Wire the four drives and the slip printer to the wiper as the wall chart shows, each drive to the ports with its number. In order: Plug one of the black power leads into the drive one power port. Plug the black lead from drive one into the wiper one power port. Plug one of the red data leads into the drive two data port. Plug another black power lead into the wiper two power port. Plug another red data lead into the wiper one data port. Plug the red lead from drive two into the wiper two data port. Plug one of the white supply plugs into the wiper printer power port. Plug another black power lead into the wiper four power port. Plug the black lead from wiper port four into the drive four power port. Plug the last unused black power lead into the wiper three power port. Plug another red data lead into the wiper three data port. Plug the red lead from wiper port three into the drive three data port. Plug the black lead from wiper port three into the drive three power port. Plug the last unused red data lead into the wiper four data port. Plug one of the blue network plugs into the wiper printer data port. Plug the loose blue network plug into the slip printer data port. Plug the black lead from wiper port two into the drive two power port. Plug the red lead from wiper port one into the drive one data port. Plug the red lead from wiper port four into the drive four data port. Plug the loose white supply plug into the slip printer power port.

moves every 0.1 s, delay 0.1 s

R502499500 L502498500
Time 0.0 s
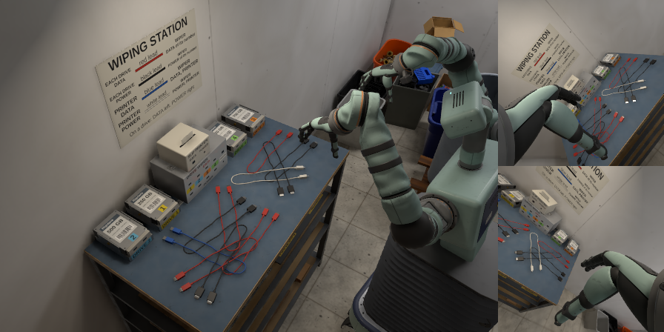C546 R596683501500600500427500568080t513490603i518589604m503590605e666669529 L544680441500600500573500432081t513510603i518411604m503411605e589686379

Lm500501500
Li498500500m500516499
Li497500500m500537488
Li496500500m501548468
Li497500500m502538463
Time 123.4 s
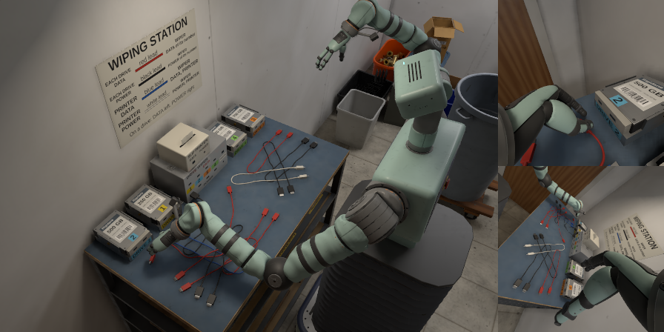C546 R573694564491598515414500448080t513490603i518589604m503590605e659686569 L421773428451580534556500583003t513472605i513449605m506464562e518753392

L491518512
L495517506
L499515501
L501510499
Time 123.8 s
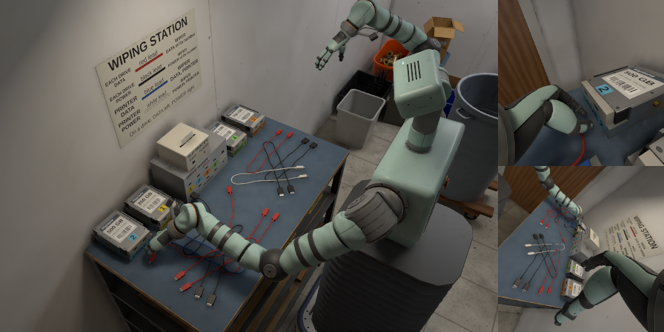C546 R573694564491598515414500448080t513490603i518589604m503590605e659686569 L419780431451580534556500583003t513472605i513449605m506464562e517752396

L503505497
L507502495
L511500493500501500500e506506488
L513499494500506500500e507506481
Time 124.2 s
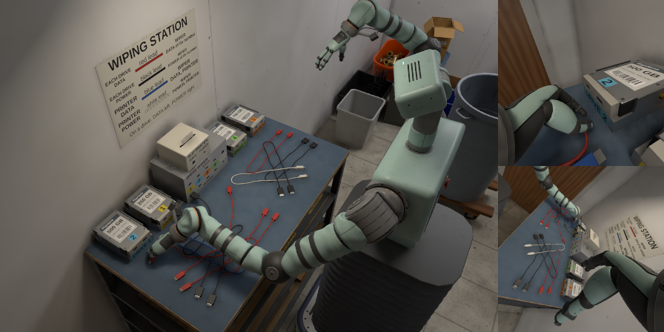C546 R573694564491598515414500448080t513490603i518589604m503590605e659686569 L422782429451580535558500582003t514472605i513449605m506464562e519754393

L513499495500513500500e509504475
L513499494500516500500e509502472
L512499493500516500500t498500500i500501501e507499471
L510499491500516500500
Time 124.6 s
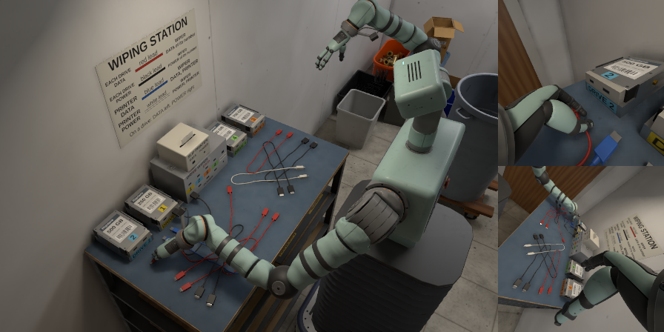C546 R573694564491598515414500448080t513490603i518589604m503590605e659686569 L427782427459580543573501568002t514471605i513449605m506464562e523756381

L509499489500516500500i500501500
L508499488501516499500
L506499487501516499500t498501499
L504499485500516500500t497501500
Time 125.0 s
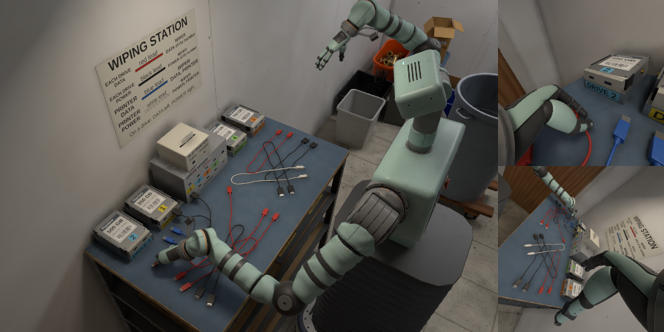C546 R573694564491598515414500448080t513490603i518589604m503590605e659686569 L430782423471580552587500549001t514471604i513450605m506464562e525752368

L503498485500515500500
L505493491t497501500
L507487497500499500500
L506479501500490500500t501500500
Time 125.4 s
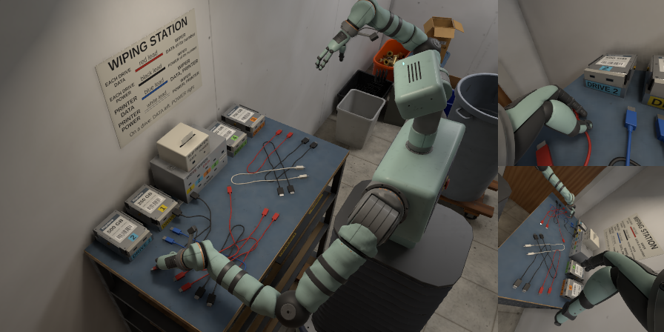C546 R573694564491598515414500448080t513490603i518589604m503590605e659686569 L433780419477580555592500539002t511472604i513450605m506464562e526748361

L503473503500484500500
L502475503500482500500
L502480502500483500500e495505516
L502488501500489501500
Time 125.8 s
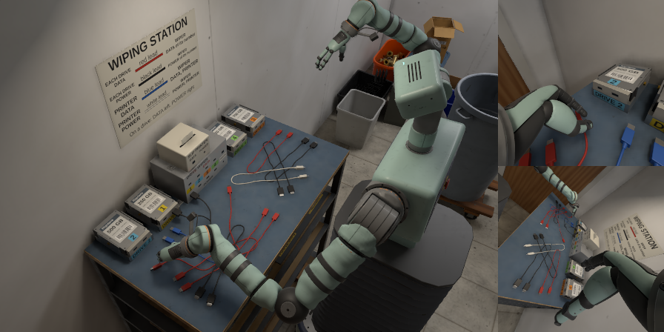C546 R573694564491598515414500448080t513490603i518589604m503590605e659686569 L433770420464580548580500560002t512472604i513450605m506464562e525751366

L501495500
hold
hold
L497500496500493500500t500503500i499497500
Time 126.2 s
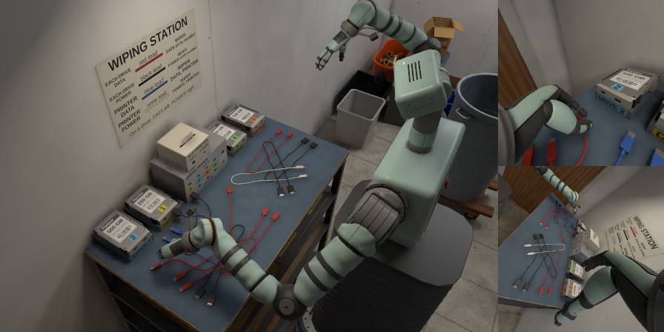C546 R573694564491598515414500448080t513490603i518589604m503590605e659686569 L433769419461580546577501564002t512472604i513450605m506464562e525751367

L493500493500485500500t500509500i499491500
L492500493500482500500t500514500i499486500
L493501494500481500500i500488500
L494502494500480500500
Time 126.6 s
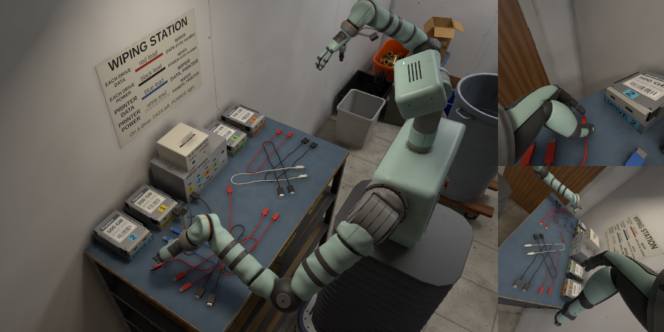C546 R573694564491598515414500448080t513490603i518589604m503590605e659686569 L429770417452580536560500580019t512483605i512438605m506464562e523754376

L495502494499480500500e493503526
L496503495499480501500e492501526
L496506497500480501500e493500528
L497509498500481500500
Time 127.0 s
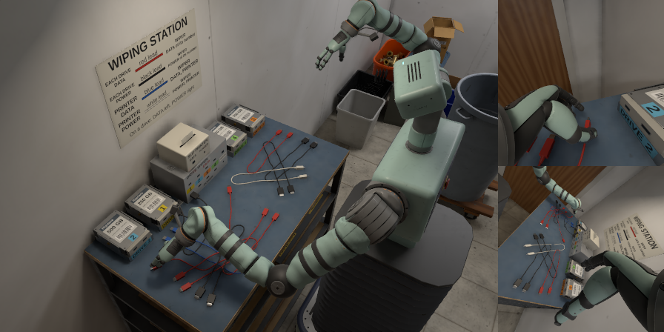C546 R573694564491598515414500448080t513490603i518589604m503590605e659686569 L427772414443580520533500594023t512486604i513436605m506464562e520755388

L500511500500483500500
L501512500500488500500
L501512500
L501512499
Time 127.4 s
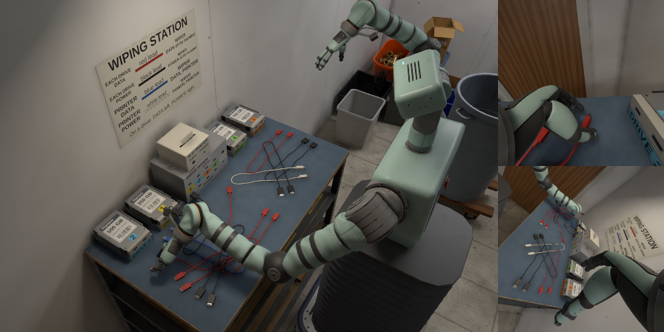C546 R573694564491598515414500448080t513490603i518589604m503590605e659686569 L426779414441580510516500599023t512486604i513436605m506464562e520755396

L501511498
L501507498
hold
hold
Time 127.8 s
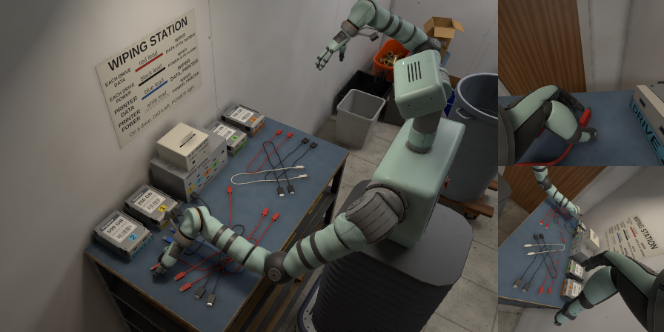C546 R573694564491598515414500448080t513490603i518589604m503590605e659686569 L426782414441580510516500599023t512486604i513436605m506464562e520756395

hold
Lt500494500i500505500
hold
Li500505500
Lt500495500i500505500
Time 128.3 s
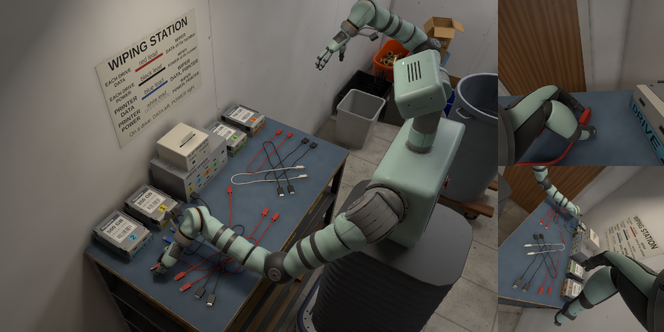C546 R573694564491598515414500448080t513490603i518589604m503590605e659686569 L426782414441580510516500599016t512481604i513440605m506464562e520756395

Lt500496500i500505500
Lt500496500i500505500
Lt500496500i500505500
Lt500496500i500505500
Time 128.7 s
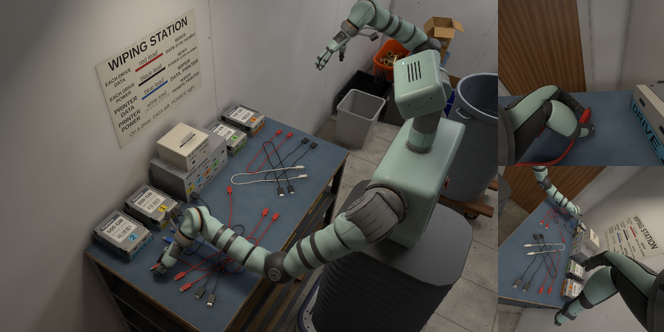C546 R573694564491598515414500448080t513490603i518589604m503590605e659686569 L426782414441580510516500599009t513476605i513445605m506464562e520756395

Lt500496500i500505500
Lt500496500i500505500
Lt500495500i501505500
Lt500495498i501506498m500500499
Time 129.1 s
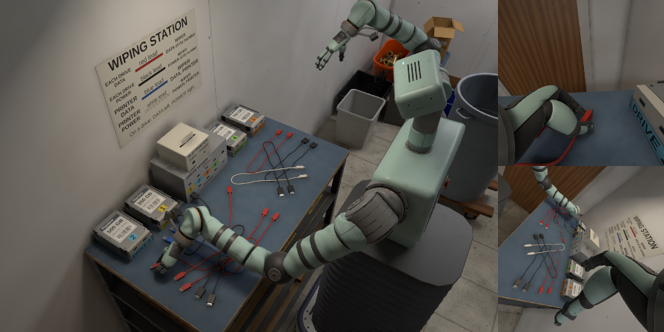C546 R573694564491598515414500448080t513490603i518589604m503590605e659686569 L426782414441580510516500599003t513473605i513450606m506464562e520756395

Lt501489496i502511495m500500498
Lt501485494i502515493m500500497
Li502512495
Li502512495m500500497
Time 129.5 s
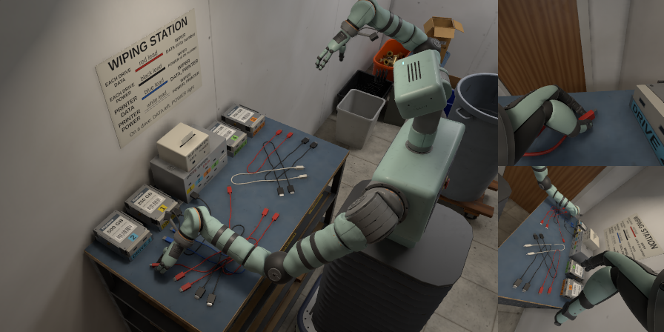C546 R573694564491598515414500448080t513490603i518589604m503590605e659686569 L426782414441580510516500599000t512470603i514453604m506464560e520756395

Lt502487495m500500497
hold
Lm500500497
hold
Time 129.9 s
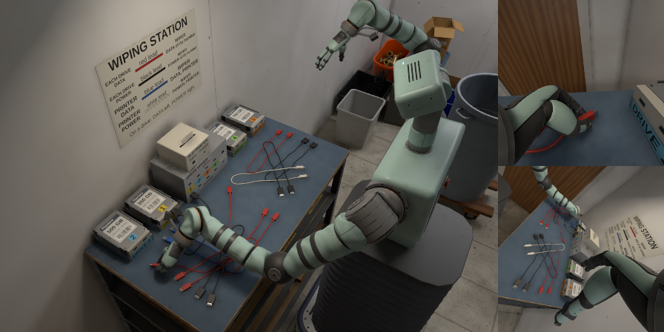C546 R573694564491598515414500448080t513490603i518589604m503590605e659686569 L426782414441580510516500599000t512470603i514453604m506463556e520756395

hold
Lm500500498
L501497499503501500500
L501494498509505500500
L500491497514508499500t503487496m500499498
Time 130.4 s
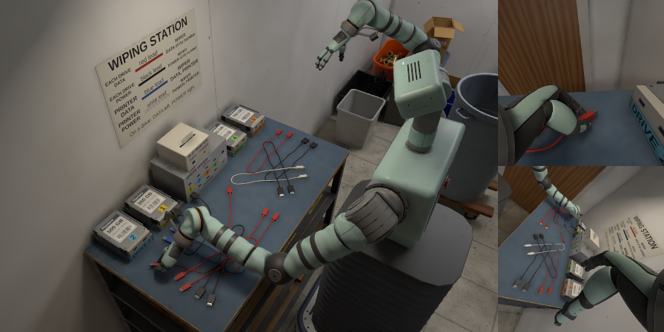C546 R573694564491598515414500448080t513490603i518589604m503590605e659686569 L426781414441579517519494598000t512470603i514453604m506463554e521756393

L500492496517509498500
L499494497518510497500e502498480
L499495497518510497500e500496480
L498495497518510496500
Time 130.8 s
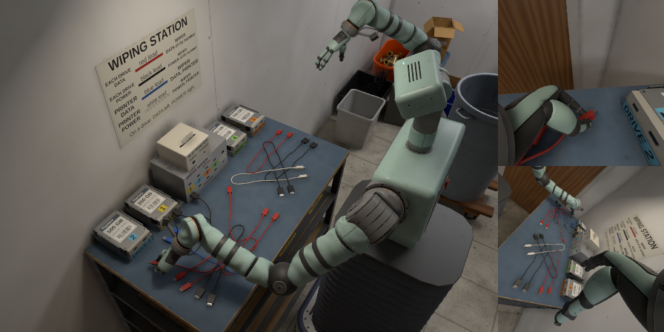C546 R573694564491598515414500448080t513490603i518589604m503590605e659686569 L426778414449574545532468589000t513470604i514453604m506462553e522756385

L497495498518510495500
L497497498518510494500
L496498498518510494500
L495499498517510493500
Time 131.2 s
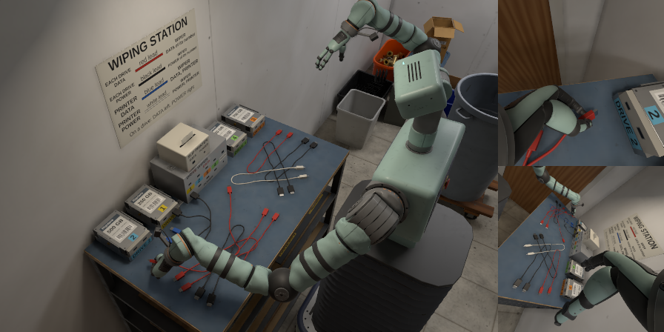C546 R573694564491598515414500448080t513490603i518589604m503590605e659686569 L424777414466560573541440568000t513470604i514453604m506462553e521753381

L495501499517510493500
L495503500515509493500
L495506500512508494500
L497506500508505496500
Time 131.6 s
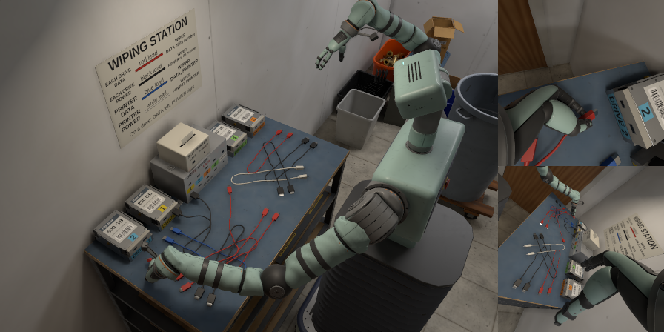C546 R573694564491598515414500448080t513490603i518589604m503590605e659686569 L422779415481546586542424550000t513470604i514453604m506462553e515748382

L499502500503502498500
L501499499
L502499499500500500500
hold
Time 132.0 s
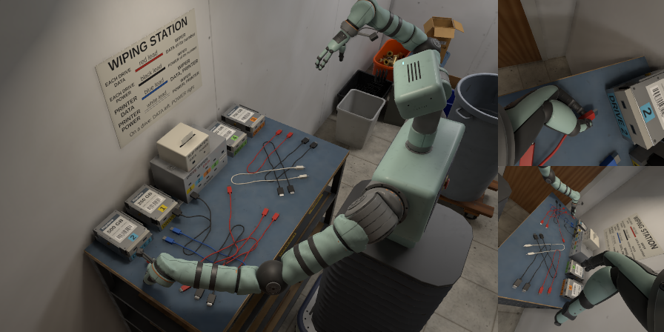C546 R573694564491598515414500448080t513490603i518589604m503590605e659686569 L422780415484544588541422547000t513470604i514453604m506462553e514746383

hold
hold
Lt502493498i501507498
L501498499t500499500i500501500
L499497496t500501500i500499500
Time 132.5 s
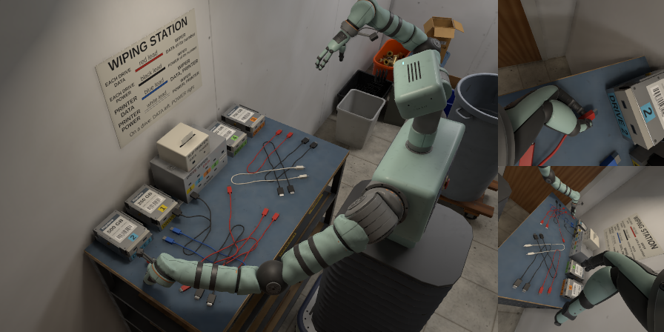C546 R573694564491598515414500448080t513490603i518589604m503590605e659686569 L422780415483544588541422547000t513470604i513452605m506462553e514746383

L497497493t500502500i500499500
L495495491t500502500i500498500
L495492490500500501500t500502500i500498500
L500486493496499503500t500502499i500497499
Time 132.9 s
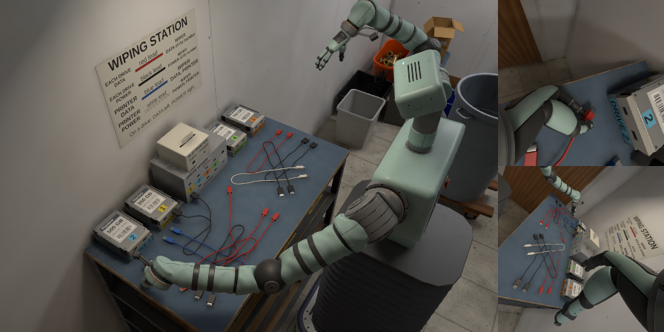C546 R573694564491598515414500448080t513490603i518589604m503590605e659686569 L420778412483544588541422547004t513473604i513450605m506462553e512743382

L506481497492497505500
L512482500485495508500t500501500i500499500
L517487501479494511500
L518491503476494512500t500501501i500499501m500501504
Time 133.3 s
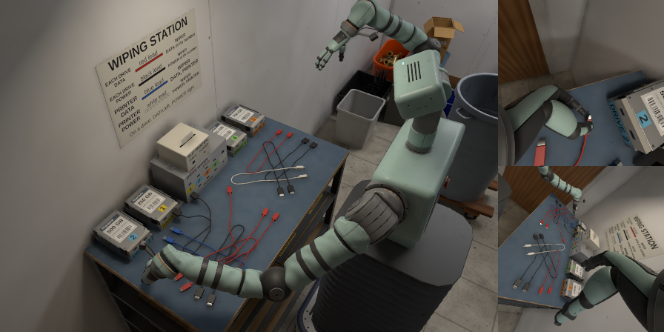C546 R573694564491598515414500448080t513490603i518589604m503590605e659686569 L424772410471560575546440565007t513474604i513448605m506462553e519750377

L517493503475493512500t500501500i499498500m500502504
L516494502475493511500t500502500i499498500m500501507
L517496502475493510500
L519497502475493509500
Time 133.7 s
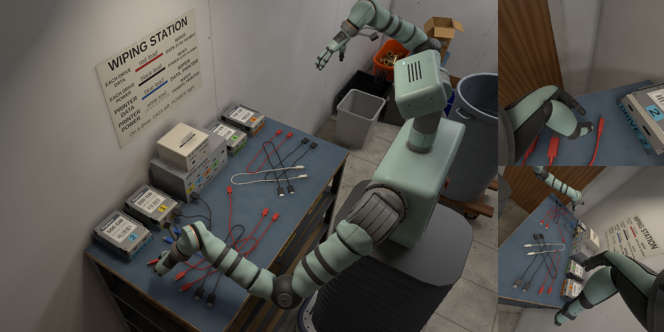C546 R573694564491598515414500448080t513490603i518589604m503590605e659686569 L431771410451577540544483588009t512476604i513446605m506464559e524755377

L519497502477494508500
L512498502486496504500m499500502
L504499500
L501499499499500500500i500499500
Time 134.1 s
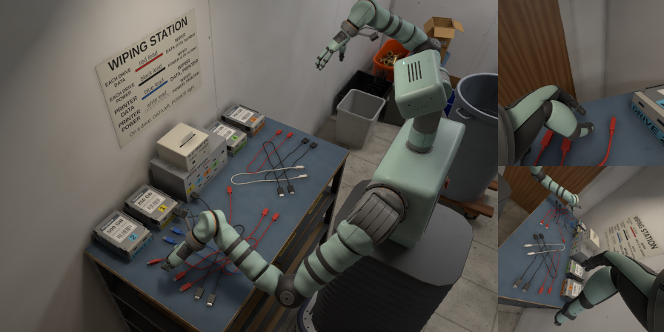C546 R573694564491598515414500448080t513490603i518589604m503590605e659686569 L435770410445580524541500591009t512476604i513445605m505464561e527758379

L500499499m500499501
hold
L500499500t500504500i500496500
L495499503501498501500t500510500i500491500m500500501
